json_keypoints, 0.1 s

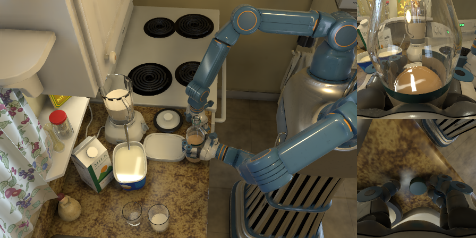R 513 -37 22, 0 0 -100, -64 77 0, 50, tips 0 -40 115, 15 32 117, -15 33 117. L 532 111 128, 94 -34 0, -34 -94 1, 38, tips 0 35 115, 15 -25 117, -15 -25 117. Camera 497 829 1190, 6 -61 -79, -100 -9 -1
{"right": {"points": [513.0, -37.6, 141.6, 535.5, -64.4, 21.5, 490.6, -10.5, 21.6], "thumb": [0.0, -40.3, 115.1], "index": [15.3, 32.4, 117.0], "middle": [-15.0, 32.6, 117.0]}, "left": {"points": [419.3, 152.1, 127.3, 522.2, 84.0, 127.8, 541.9, 138.1, 127.5], "thumb": [0.0, 34.8, 114.9], "index": [15.0, -25.3, 116.6], "middle": [-15.3, -25.4, 116.8]}}

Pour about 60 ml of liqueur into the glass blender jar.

{"right": {"points": [512.9, -38.3, 140.3, 532.0, -61.1, 20.2, 493.6, -15.1, 20.3], "thumb": [0.0, -32.3, 114.1], "index": [15.3, 28.3, 116.0], "middle": [-15.0, 28.6, 116.0]}, "left": {"points": [419.2, 151.9, 129.2, 524.7, 90.8, 128.9, 539.3, 131.1, 128.7], "thumb": [0.0, 24.7, 112.6], "index": [16.2, -11.2, 109.6], "middle": [-14.2, -10.5, 109.8]}}
